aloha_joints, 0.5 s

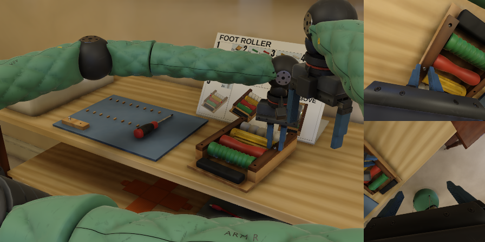R joints 134 78 -114 116 -75 102 -113, 603 -497 249, 1 0 -100, -48 -88 -1, 110. L joints 95 -10 -94 59 96 -88 -101, 813 -352 68, 0 0 -100, -16 99 0, 21. Torso joints 464. Base. Camera -125 -674 611, 75 50 -44, 56 -83 0
[1.656, -0.181, -1.639, 1.036, 1.677, -1.531, -1.770, 0.19, 2.331, 1.355, -1.992, 2.027, -1.301, 1.782, -1.979, 1.00, 0.464, 0.000, 0.000, 0.000]

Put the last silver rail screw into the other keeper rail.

[1.701, -0.081, -1.630, 1.173, 1.709, -1.548, -1.580, 0.19, 2.330, 1.354, -1.992, 2.028, -1.301, 1.782, -1.977, 1.00, 0.465, 0.000, 0.000, 0.001]
